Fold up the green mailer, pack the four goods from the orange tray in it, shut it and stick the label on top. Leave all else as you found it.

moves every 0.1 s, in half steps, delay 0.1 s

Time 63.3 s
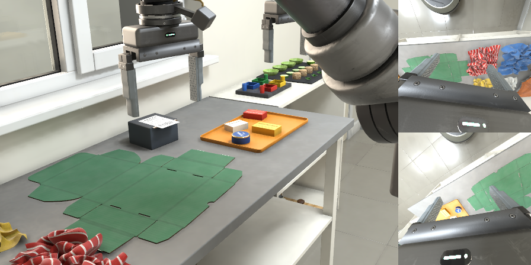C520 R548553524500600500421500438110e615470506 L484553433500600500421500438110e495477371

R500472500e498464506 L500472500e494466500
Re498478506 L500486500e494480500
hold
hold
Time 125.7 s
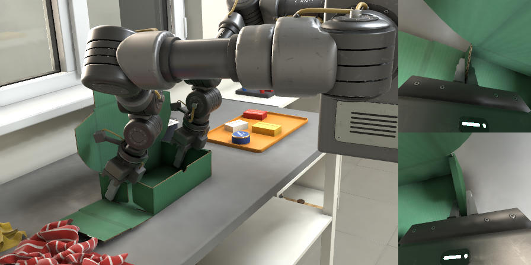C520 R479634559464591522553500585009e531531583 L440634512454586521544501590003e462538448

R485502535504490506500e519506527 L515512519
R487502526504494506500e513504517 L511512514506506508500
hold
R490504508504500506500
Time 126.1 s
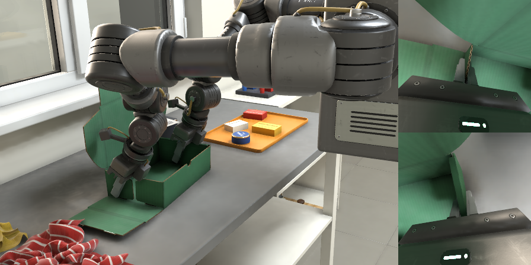C520 R478634566462590519545500589009e536532589 L442633515455586522545501589003e463537450

hold
hold
L504504506504504506522
R492502506 L506498506
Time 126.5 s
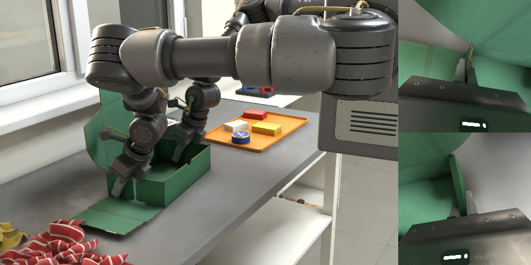C520 R477634566462591519545500589009e536533589 L443634515455586523546500589003e463537450

R494504508 L506498508
R496504510 L508496510
R499504516 L514484507500502502500
R503504520 L528466505498500496500
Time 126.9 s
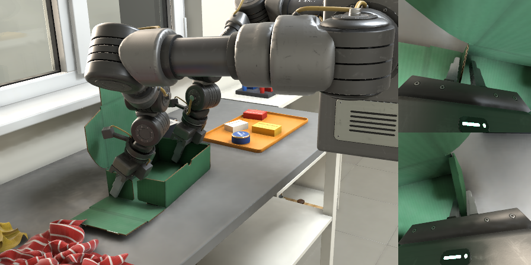C520 R477633566461590519544500590009e537532590 L444633516454585524547500588025e463537450

R505504522 L542440500494500488500
R507504524 L548424492493500482475
R507504522 L539422479501500478500
R505504516 L523434465513502474500
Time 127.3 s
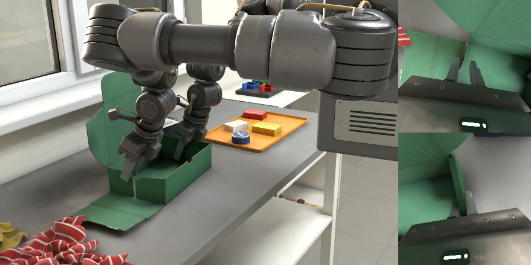C520 R479633570461590520546500589009e538532592 L452620516462590522547498588021e463529450

R502506510 L500454448527502471500
R500506506 L480470437539502467500
R500512502500498506500 L471478431547502468500
R500516502496498508500 L468480433549502470500
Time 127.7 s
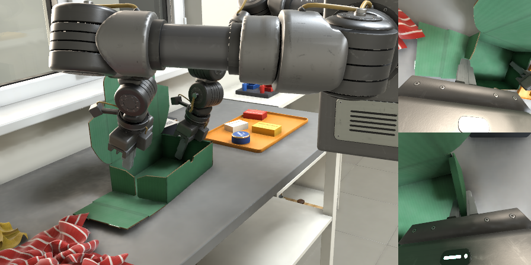C520 R479633572462590520546500589009e540532593 L452611505481589541545471584000e457525425

R502516502489498514500 L467490431549502472500e519554323
R502516502483500517500 L463500429549502472500e532558343
R502516502481500519500 L461512428547500474500e539560369
R502516502481500519500 L460518432543500478500
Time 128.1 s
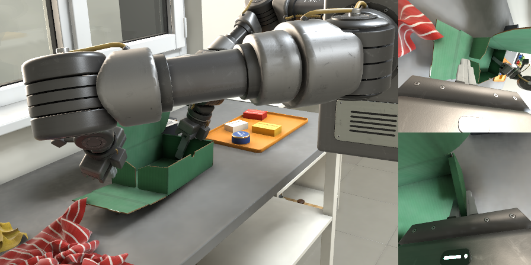C520 R479634572458590510545512588009e544533598 L445609490498572569536436568000e459536388

R502516502481500517500 L468520443535500481500
R500514502481502517500 L474514459527500487500
R500514502481502517500 L485508479514500493500
R500514502483502517500
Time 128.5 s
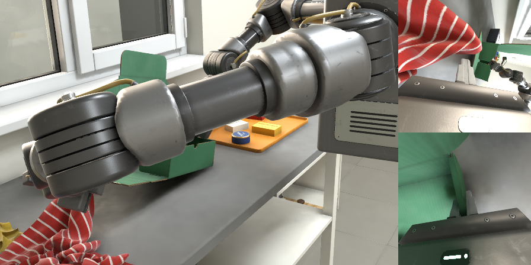C520 R480634572451587496544529585009e554537606 L439612479505554584528419551000e466546373

R500514502489502514500
hold
L500502500500500500500
hold
